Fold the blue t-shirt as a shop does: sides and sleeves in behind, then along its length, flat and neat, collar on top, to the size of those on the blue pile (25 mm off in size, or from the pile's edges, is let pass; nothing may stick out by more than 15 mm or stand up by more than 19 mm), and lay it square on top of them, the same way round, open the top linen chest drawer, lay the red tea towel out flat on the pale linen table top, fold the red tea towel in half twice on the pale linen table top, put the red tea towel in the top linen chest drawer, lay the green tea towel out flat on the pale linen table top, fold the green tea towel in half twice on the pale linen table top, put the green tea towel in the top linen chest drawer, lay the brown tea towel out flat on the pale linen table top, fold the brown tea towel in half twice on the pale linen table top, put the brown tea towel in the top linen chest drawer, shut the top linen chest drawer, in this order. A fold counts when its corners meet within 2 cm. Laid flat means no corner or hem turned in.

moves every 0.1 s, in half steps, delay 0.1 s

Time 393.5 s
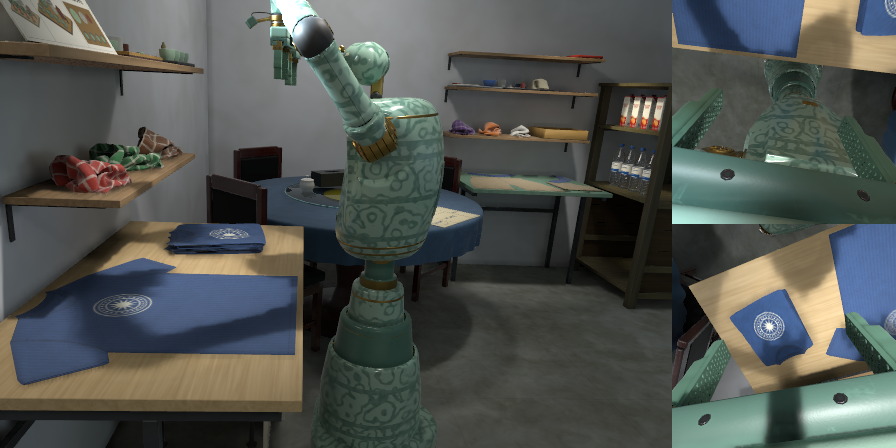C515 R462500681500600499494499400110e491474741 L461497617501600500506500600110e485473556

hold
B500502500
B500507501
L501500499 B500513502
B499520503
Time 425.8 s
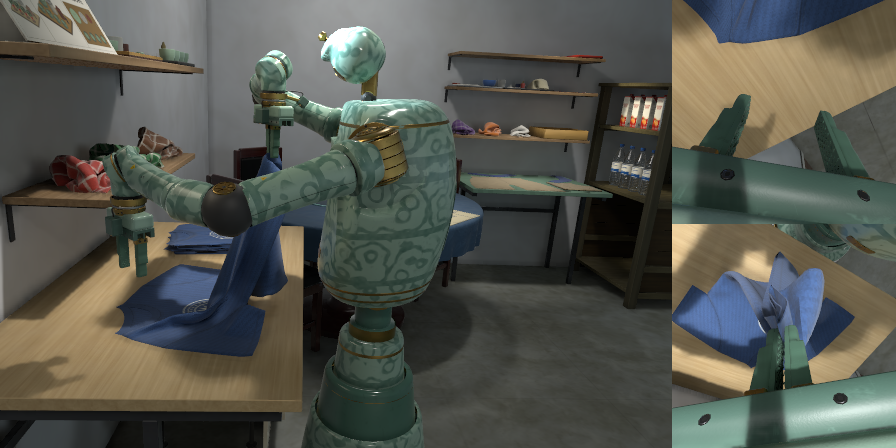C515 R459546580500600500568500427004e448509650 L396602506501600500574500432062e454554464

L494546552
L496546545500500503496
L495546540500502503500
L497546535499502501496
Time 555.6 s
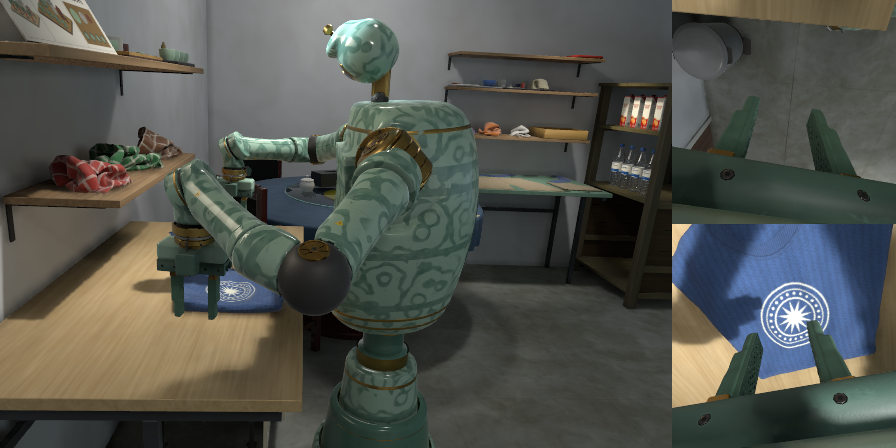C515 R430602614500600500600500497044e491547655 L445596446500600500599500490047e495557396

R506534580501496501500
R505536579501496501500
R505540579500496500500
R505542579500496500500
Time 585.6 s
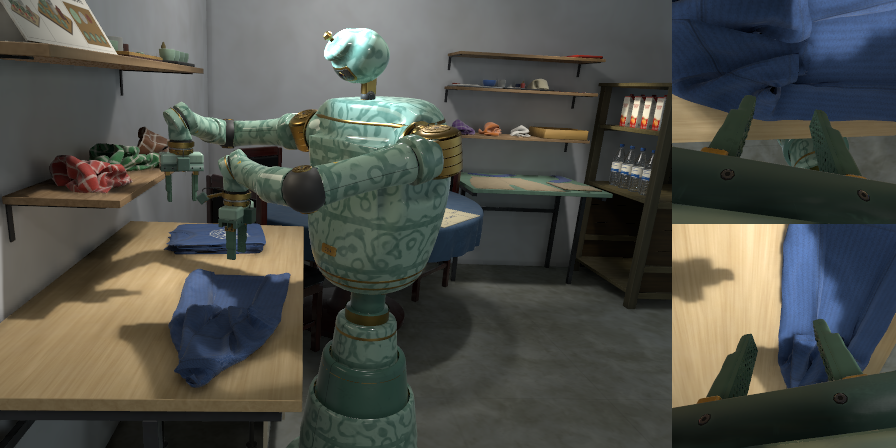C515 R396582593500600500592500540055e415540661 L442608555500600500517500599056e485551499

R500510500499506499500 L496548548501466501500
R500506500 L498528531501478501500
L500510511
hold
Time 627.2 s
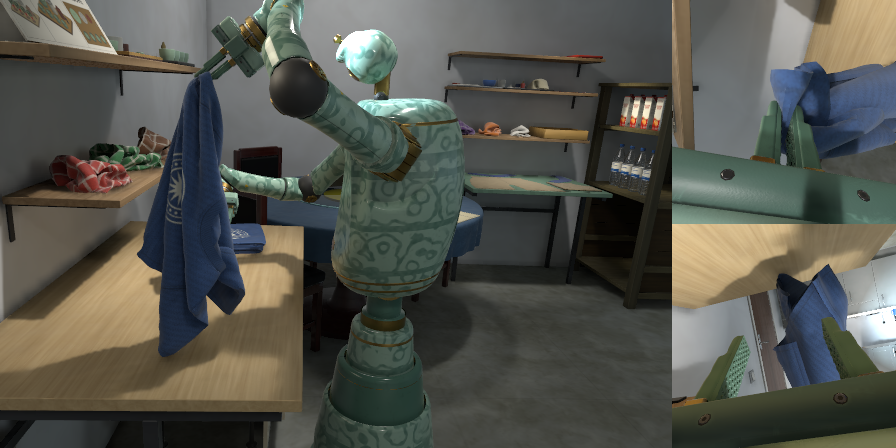C515 R416600594500547412600500500070e481584672 L429501518424565497565576502007e484501458

hold
hold
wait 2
R500500500499500501497
R503498500492496512500 L506492506
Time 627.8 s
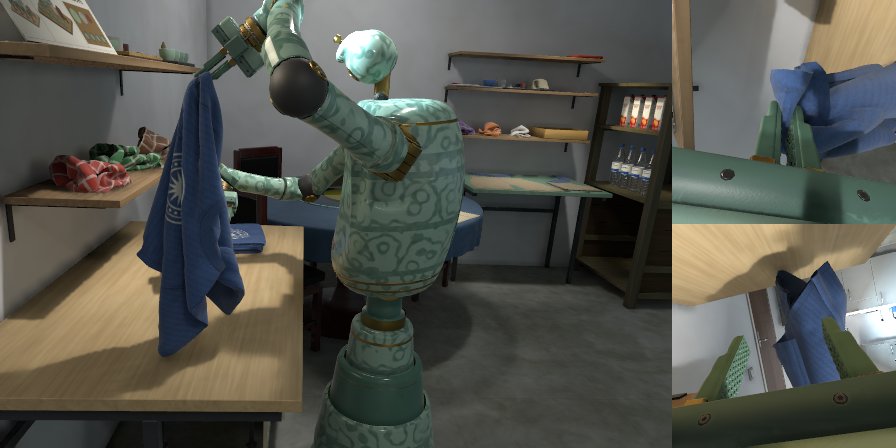C515 R416600593500547412600500500070e481584672 L429501518424565497565576502007e484501458

R506496497486494523497 L510486510
R507496496484492526500 L513484512
R508494494482492527496 L513484512
R507494493482492527500 L512484511
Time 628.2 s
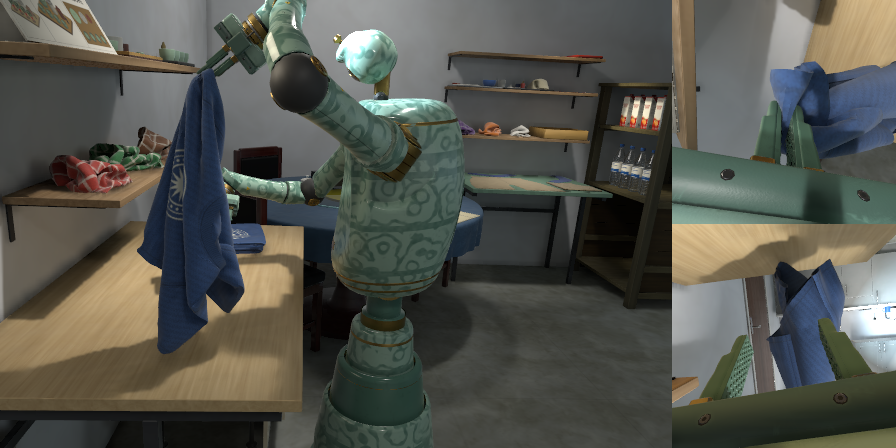C515 R417599593498538408599515504059e485588670 L431499520424565497565576502007e484497459

R505496491484492529497 L512484511
R505496491484492529500 L512484511
R508494488482492527496 L512484511
R510494487482492527500 L513484512
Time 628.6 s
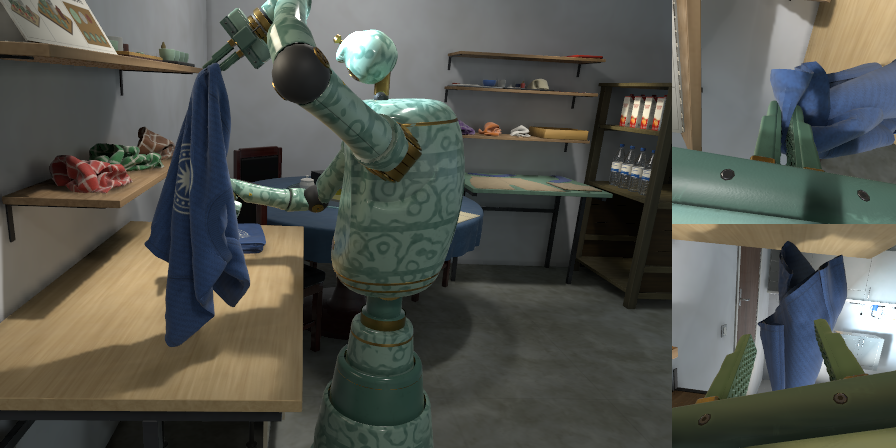C515 R418598591497526403593536507052e488593665 L433496522424565497565576502007e485494461

R508494488482492527497 L514484511
R508496488482492527500 L512484511
R510496487482494527496 L512484511
R508494486482494527500 L512486511
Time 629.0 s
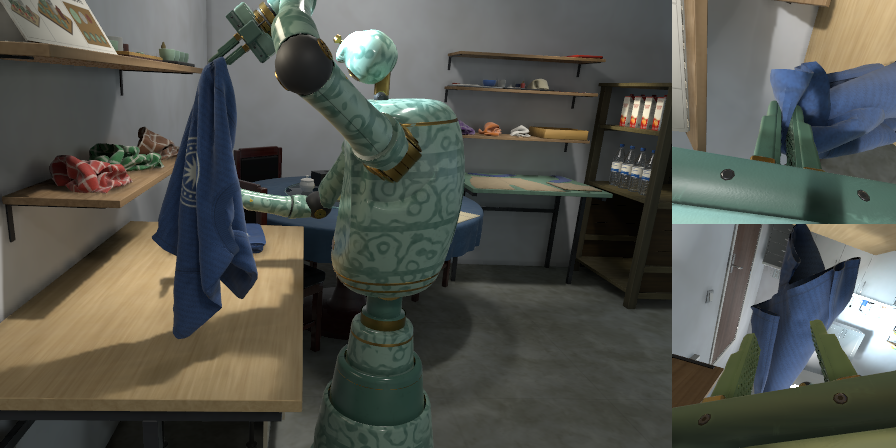C515 R420597588499512401583555506045e491596660 L435493524424565497565576502007e486490463

R508494486482492527500 L513484512
R508494486482496527500 L513484512
R508494486482500527500 L512484511
R507494484481504526500 L512484511
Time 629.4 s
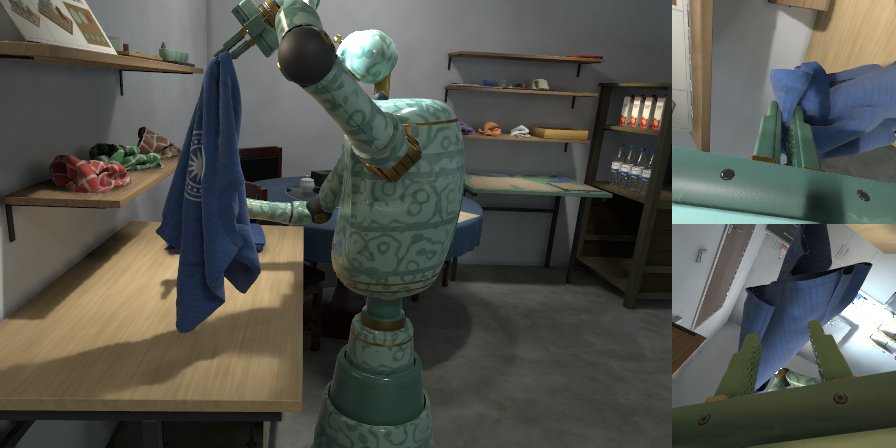C515 R422596585502498400570571500045e492599653 L437490527424565497565576502007e487487465

R507492481478508526500 L512486511
R507492479475510526500 L512486511
R505492477477510525500 L512486511
R506490476478510526500 L512484511
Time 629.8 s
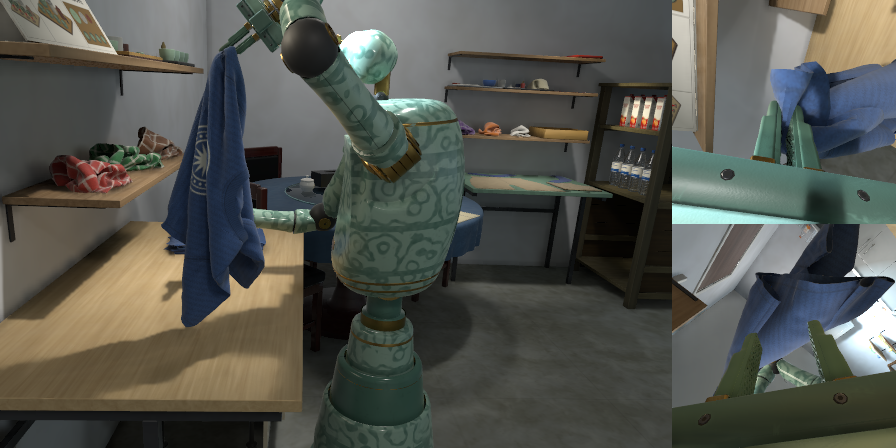C515 R423595581498482402554582484045e496603644 L439487529424565497565576502007e488484467

R508490474478510526500 L512484511
R508490472477510525500 L513484512
R508488469477508525500 L513484512
R508488469478508526500 L512484511
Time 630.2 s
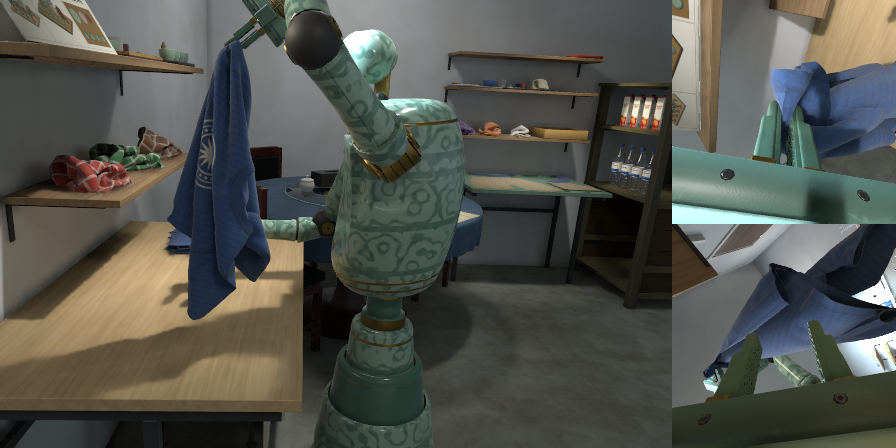C515 R424592575496465406536587466045e498604634 L442484532424565497565576502007e489480470

R508488469477510527500 L512484511
R509490467475510526500 L512486511
R509490464477510525500 L512484511
R509488464478508526500 L513484510
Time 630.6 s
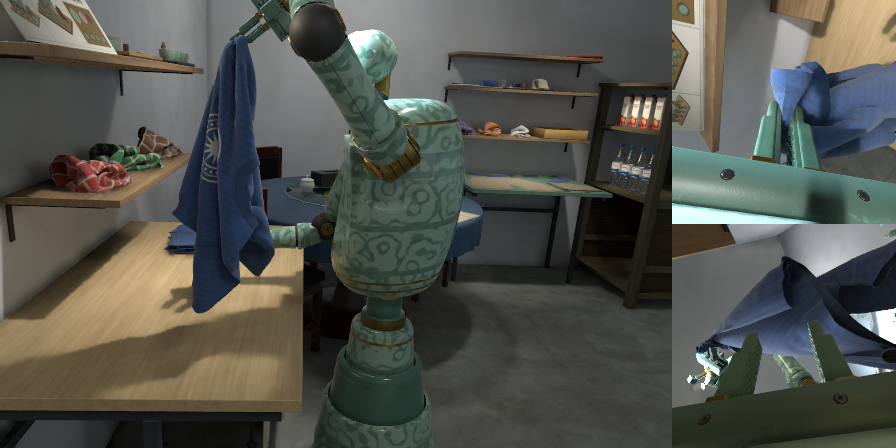C515 R426590568499448414517584449045e496603623 L444481534424565497565576502007e491477472

R509488467479508525500 L512486511
R507492479486506515500e487490485 L509490508
Re494496500
hold
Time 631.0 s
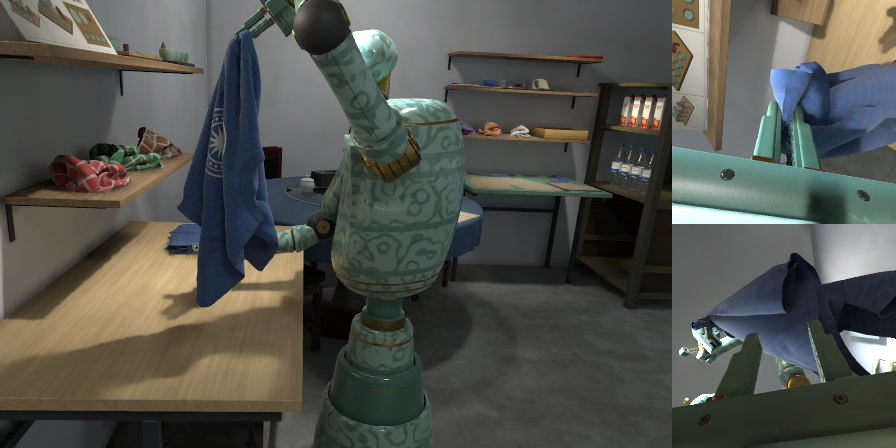C515 R427588562502438422502578438045e494601619 L446479536424565497565576502007e492475473

R500500500 L500500500
hold
hold
hold
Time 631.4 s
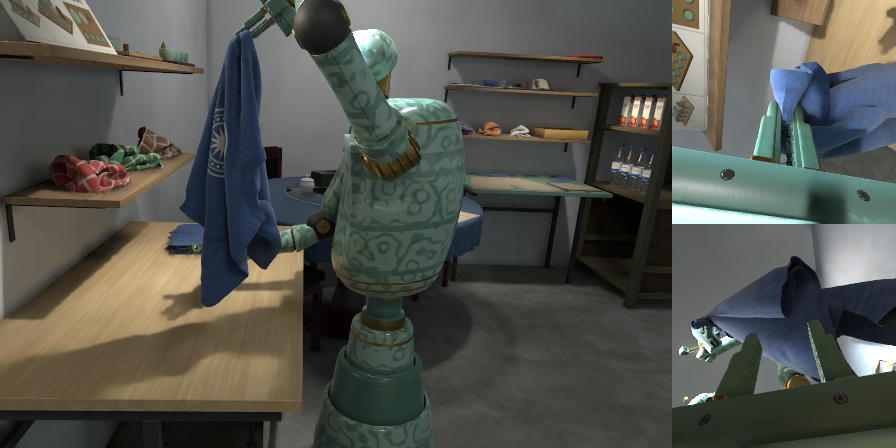C515 R427588562502438421502579438045e494601619 L445479536424565497565576502007e492475473

hold
hold
hold
hold
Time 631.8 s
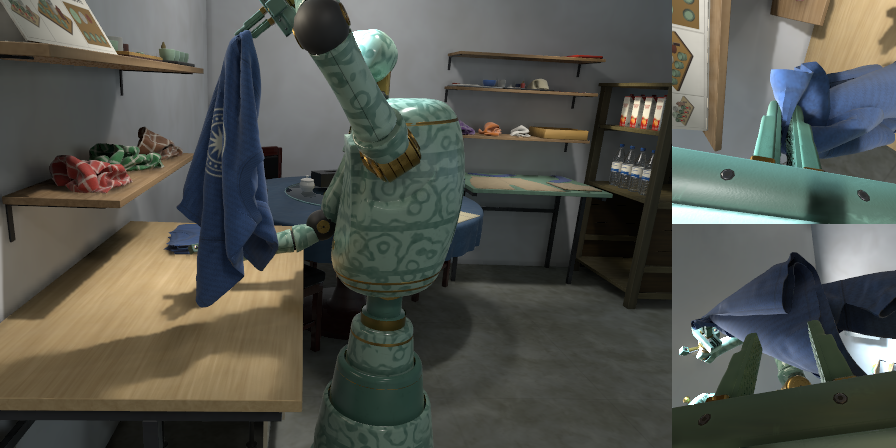C515 R427588562502438421503579438045e494601619 L446479536424565497565576502007e492475473

hold
hold
hold
hold
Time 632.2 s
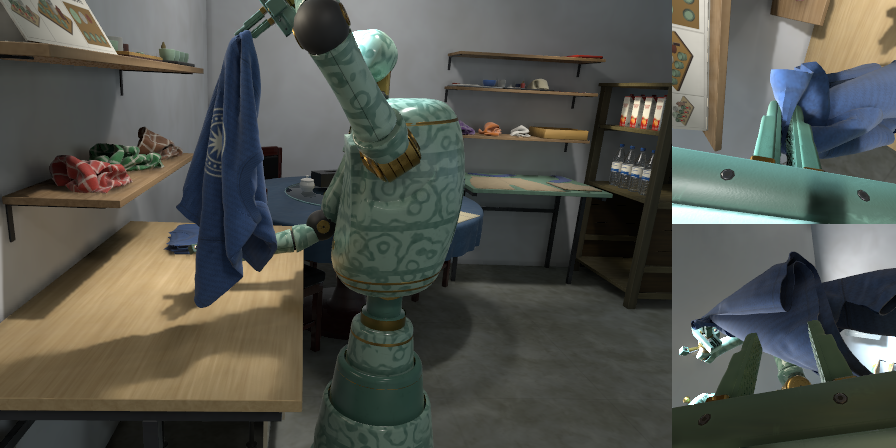C515 R427588562502438421503579438045e494601619 L446479536424565497565576502007e492475473

Re495502517
Re492504526
R500490489
R501476470
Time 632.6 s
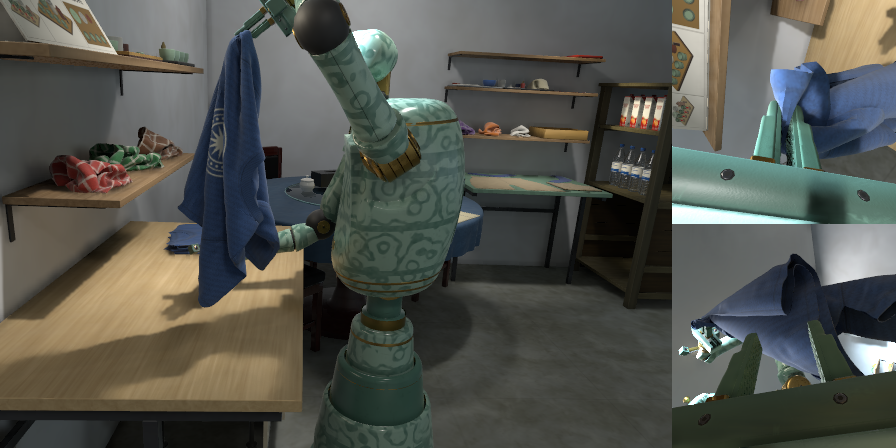C515 R427588562502438421503579438045e493601622 L445479536424565497565576502007e492475473

R503468456
R503466453501500501500e500496483
R502466455e494496492
R500466456e491496495
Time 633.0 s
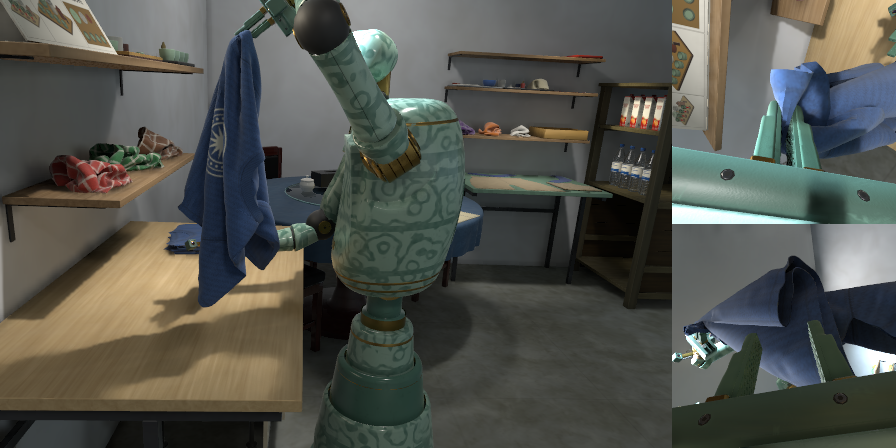C515 R427581552503439421502579439045e493600618 L446479536424565497565576502007e492475473

R500468456e491496495
R502468458e491494495
R502476469e493496496
hold
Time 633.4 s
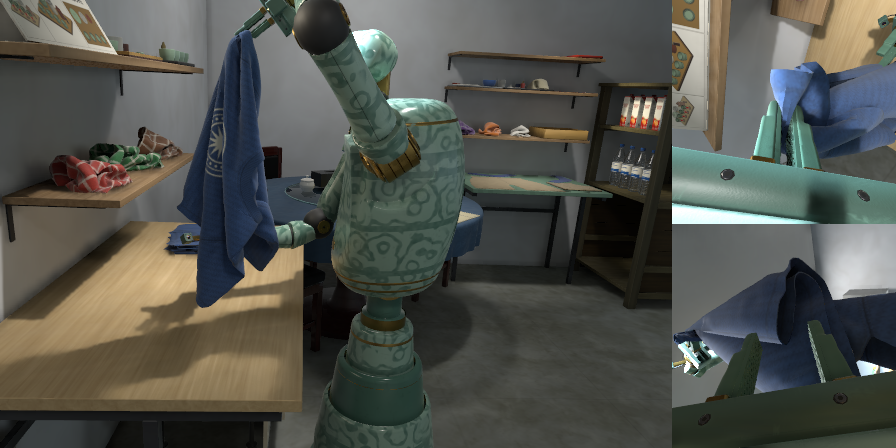C515 R427575543503439421502579439045e491599617 L446479536424565497565576502007e492475473

hold
hold
hold
hold
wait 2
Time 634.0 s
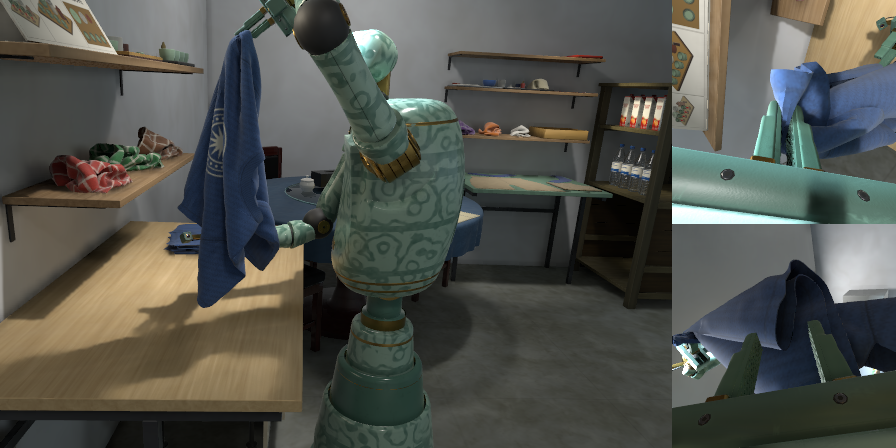C515 R427575543503439421502579439045e491599617 L446479536424565497565576502007e492475473

hold
hold
R501494496
R503490491
R501486490
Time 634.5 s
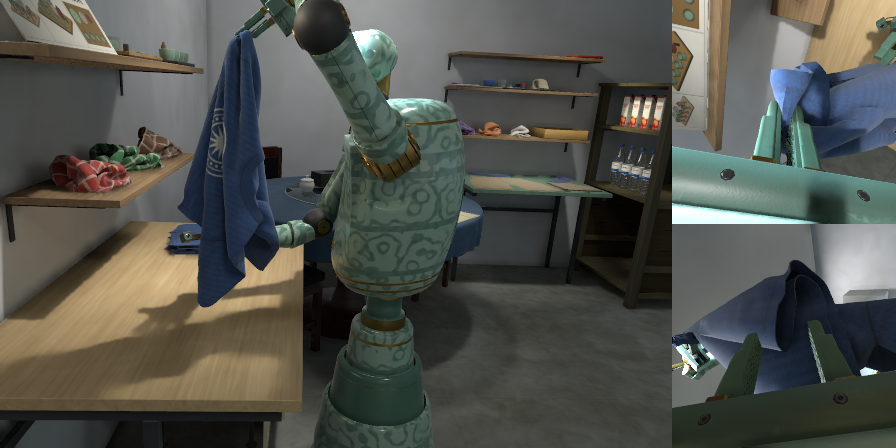C515 R427574542503439421502579439045e491599616 L445479536424565497565576502007e492475473

R501486493500500500496
R501484496
R501486499500500500497
R500486500
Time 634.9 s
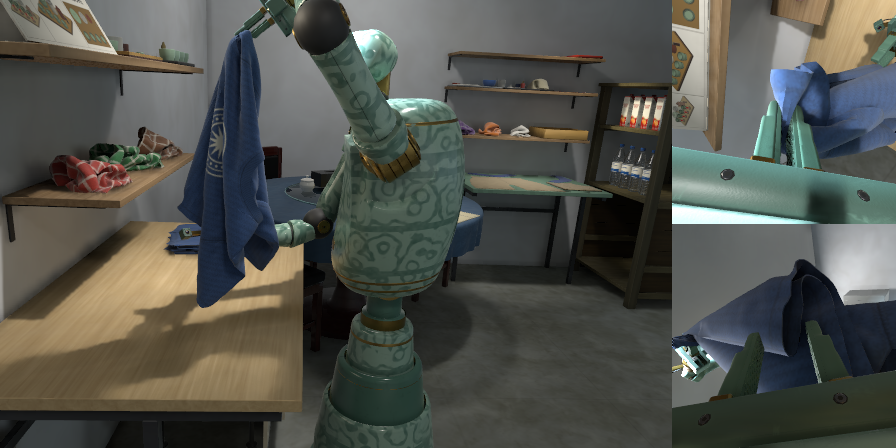C515 R428571541503439421502579439038e491599616 L446479536424565497565576502007e492475473

R500488500
hold
hold
R501498501499500499492
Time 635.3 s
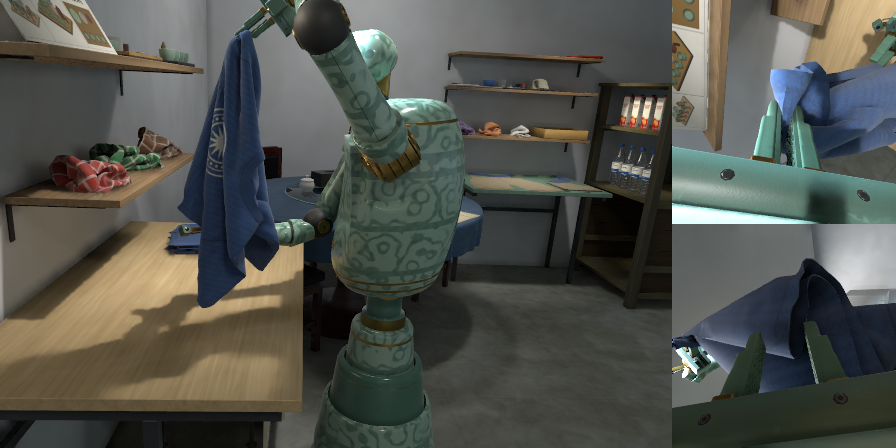C515 R427569541503439421502579439038e491599616 L446479536424565497565576502007e492475473

hold
hold
hold
R501498499501500501493
hold
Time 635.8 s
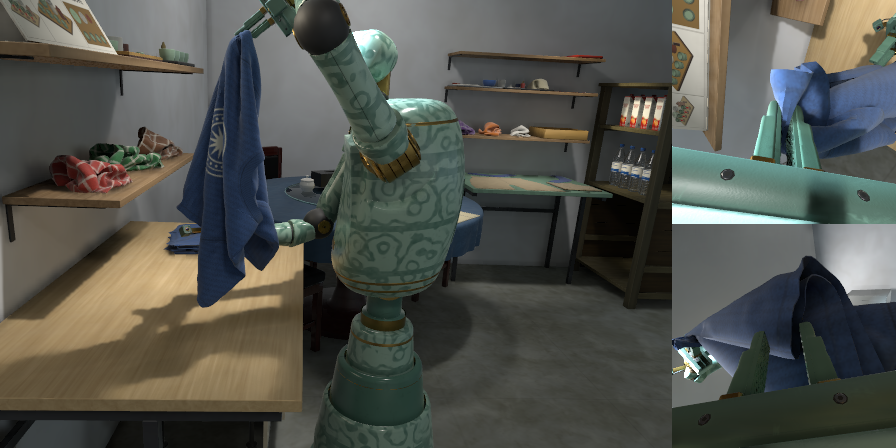C515 R427569541502438421503579438023e491599616 L446479536424565497565576502007e492475473

R501498501
hold
hold
hold
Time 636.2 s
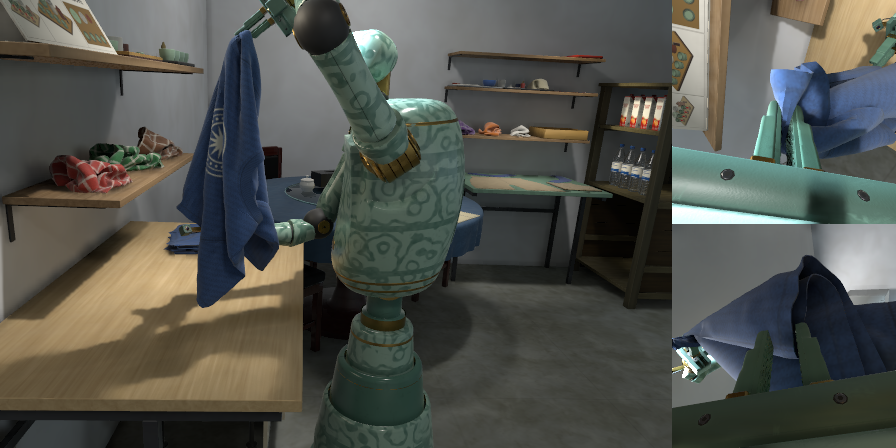C515 R428569541503439421502579439023e491599616 L446479536424565497565576502007e492475473

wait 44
R500498500500500500492
hold
hold
hold
R503498500500500500494
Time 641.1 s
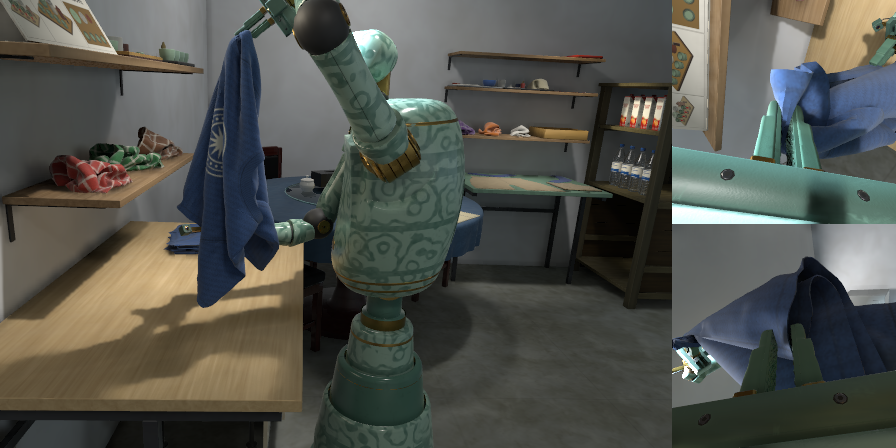C515 R427569541503439421502579439015e491599616 L446479536424565497565576502007e492475473

hold
hold
hold
R500500500500500500492
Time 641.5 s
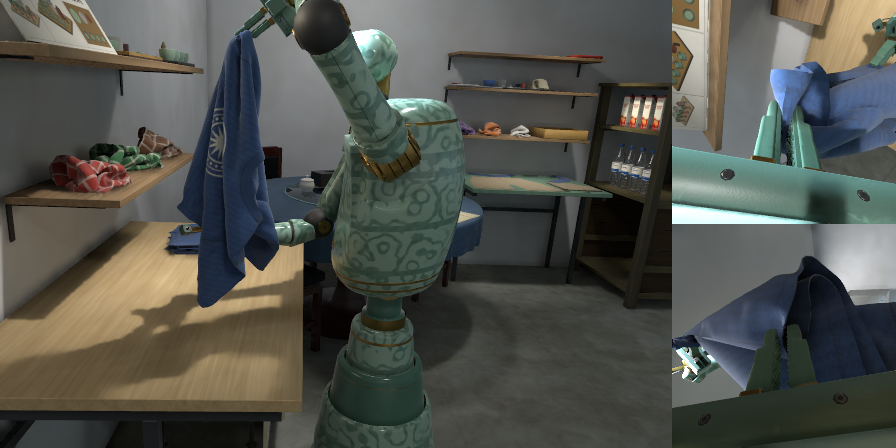C515 R428569541503439421502579439009e491599616 L446479536424565497565576502007e492475473

hold
hold
hold
hold
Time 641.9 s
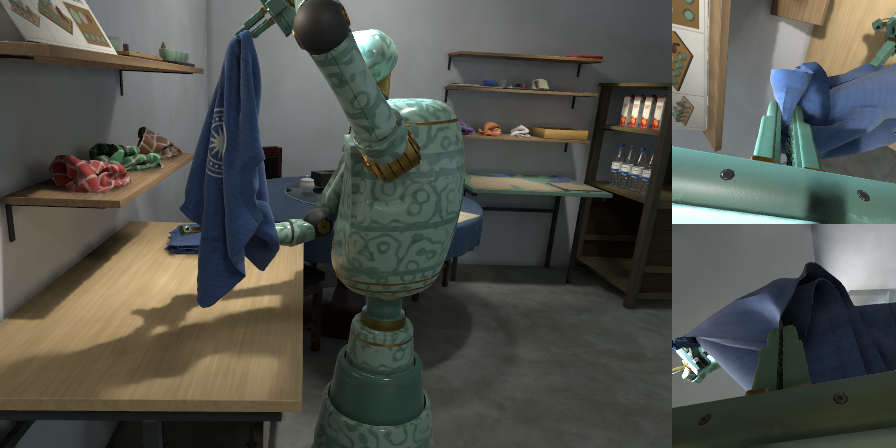C515 R427569541503439421502579439002e491599616 L446479536424565497565576502007e492475473

hold
hold
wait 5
R500496517500500497500 L499498501
R499494533503502494500
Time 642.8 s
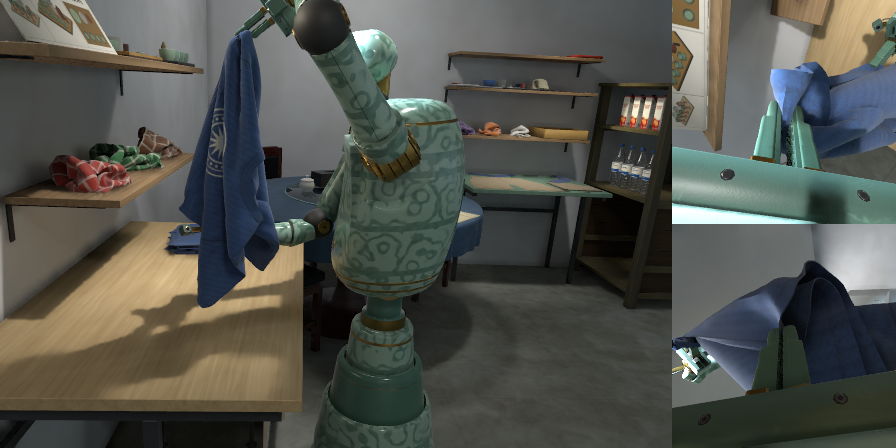C515 R427569542502439421503579439002e492599617 L445479536424565497565576502007e492476473

R498492542504504490500e526516519 L496498504501500501500
R498490545505504489500e531516510 L494496503
R498488548505502489500e529514513 L493496502
R498488551505502489500e523514525 L494498500501502501500
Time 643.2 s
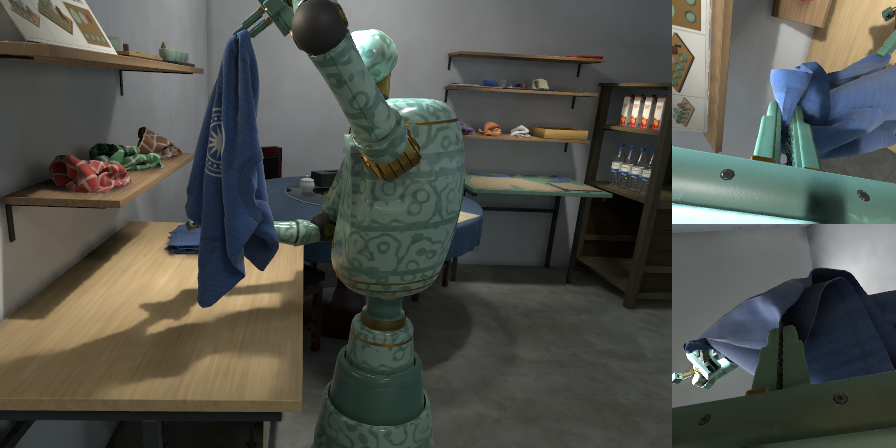C515 R427567551496443418508581442002e497603620 L444478536424564498564576503007e491476474

R497486555507504487500 L494498503
R499482557507504487500 L493498504e487506505
R499478559507504487500 L493498504500500500500
R497476561508504486500 L492498503503500500500
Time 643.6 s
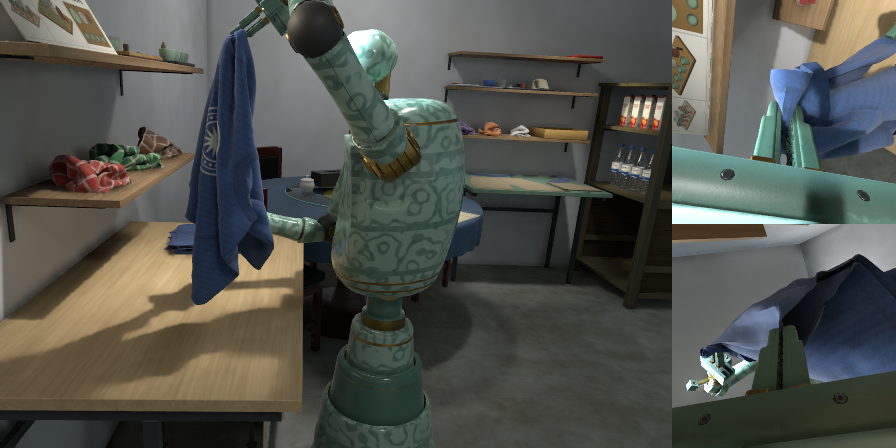C515 R426563564488448415514583447002e501605630 L442478537424564499564576503007e488477474

R497472561508504486500 L492496503
R499470562508504486500 L492498503
R499468562508506483500 L490498504501502501500
R497464564508506483500 L490498504
